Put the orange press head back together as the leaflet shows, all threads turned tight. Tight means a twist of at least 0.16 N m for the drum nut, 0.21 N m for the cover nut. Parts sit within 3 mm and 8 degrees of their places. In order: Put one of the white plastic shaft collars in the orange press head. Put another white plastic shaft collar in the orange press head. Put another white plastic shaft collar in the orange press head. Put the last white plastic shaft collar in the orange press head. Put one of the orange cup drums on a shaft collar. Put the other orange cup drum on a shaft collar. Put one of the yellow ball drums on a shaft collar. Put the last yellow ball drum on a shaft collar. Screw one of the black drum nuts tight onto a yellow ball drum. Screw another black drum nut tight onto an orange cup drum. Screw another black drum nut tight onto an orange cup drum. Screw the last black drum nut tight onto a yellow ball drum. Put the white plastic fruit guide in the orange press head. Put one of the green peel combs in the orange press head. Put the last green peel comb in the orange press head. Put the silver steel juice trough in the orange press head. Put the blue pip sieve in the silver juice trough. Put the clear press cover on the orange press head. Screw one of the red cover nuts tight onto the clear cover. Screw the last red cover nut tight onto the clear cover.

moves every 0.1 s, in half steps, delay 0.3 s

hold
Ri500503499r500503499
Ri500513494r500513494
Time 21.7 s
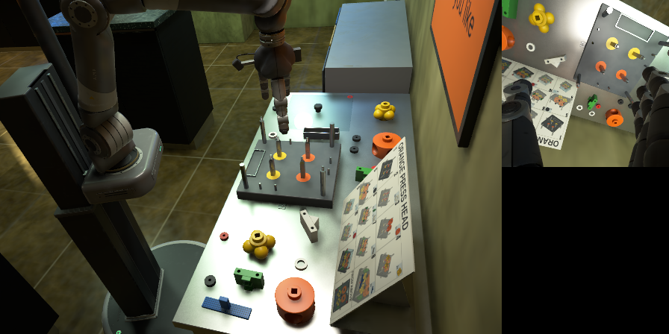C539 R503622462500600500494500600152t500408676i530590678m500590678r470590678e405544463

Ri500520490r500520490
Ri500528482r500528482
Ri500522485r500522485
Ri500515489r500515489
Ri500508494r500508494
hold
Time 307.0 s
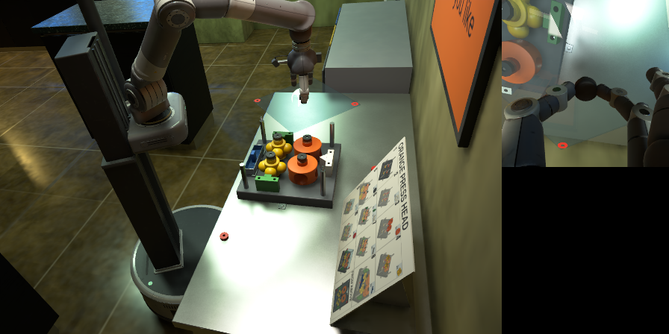C539 R525661540501600505512495599027t500474675i530594676m500525677r470594676e436558502

R464484407499540502500
R466490408499540502500
R465496412499540502500
R472504424500534500500
R475512437500528500500
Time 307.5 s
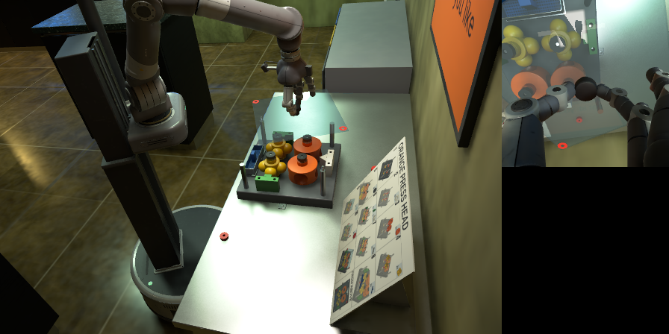C539 R515656514503600505550494586027t500474675i530594676m500525677r470594676e421551501

R483522459499518502500e493504484
R493526481499510502500
R497518493
hold
hold
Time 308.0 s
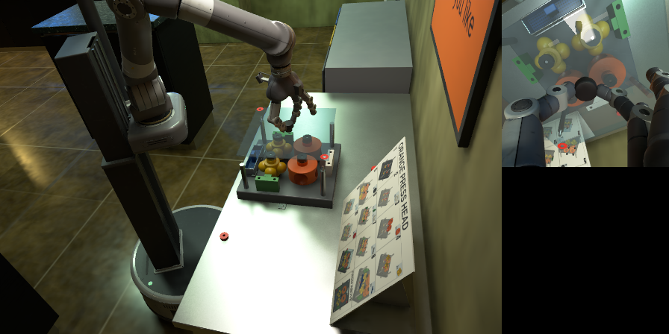C539 R509660497503600505571495570027t500474675i530594676m500525677r470594676e417551498

R500498500
hold
R501504498
R499508497
R498512499
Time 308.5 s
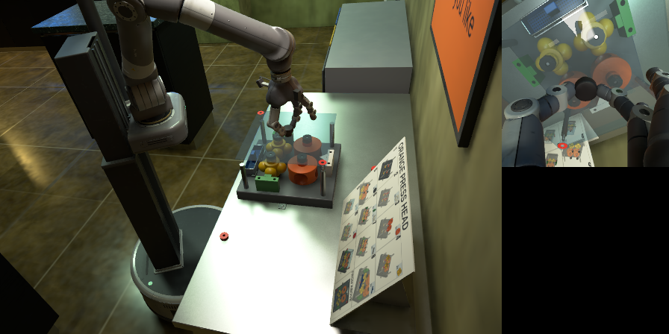C539 R508662497503600504572495570027t500474675i530594676m500525677r470594676e417551498

R500512500
R500512500
R500514500
R499514502
R499510502
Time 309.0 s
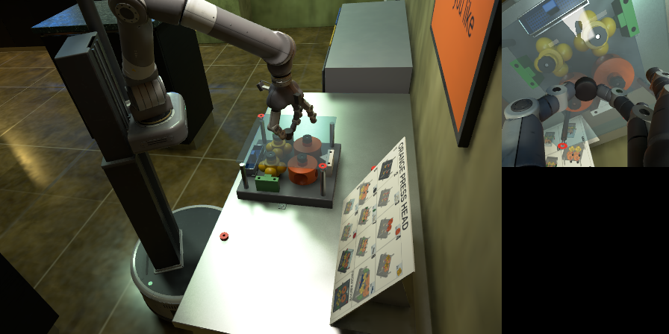C539 R509666497503600504572495569027t500474675i530594676m500525677r470594676e418552496

R500504500
hold
hold
R500500500t500520493m500469487
R500498500t500507498m500489497
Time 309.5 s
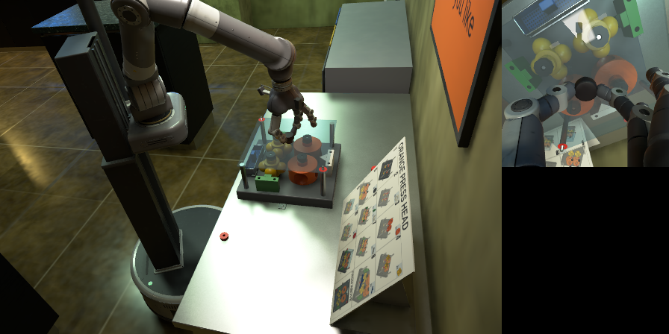C539 R509669497503600504572495570027t500474675i530594676m500525677r470594676e419553495

Rt500499500m500501500
Rt500498500m500502500
Rt500497500m500503500
R500496500t500496500m500503500
R506480499500498500500t500488500i500514493m500510500r500514493
R517464499499496497500t500490500i500517491m500509500r500517491
R544460497499492497500i500517490r500517490
R571468495498486499500i500516489r500516489
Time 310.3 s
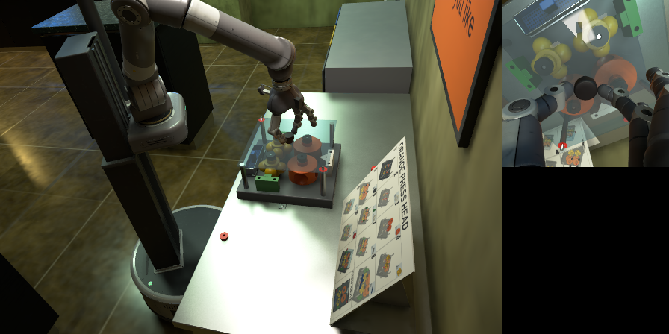C539 R509667497503600504571495570039t500468676i530597675m500531678r470597675e419553496

R593484490497482498500i500514490r500514490
R603494489496478495500i500511492r500511492
R605500490496478495500i500506495e578558481
R607508491496478495500r500502498e580564486
R606516489497480493500e580566496
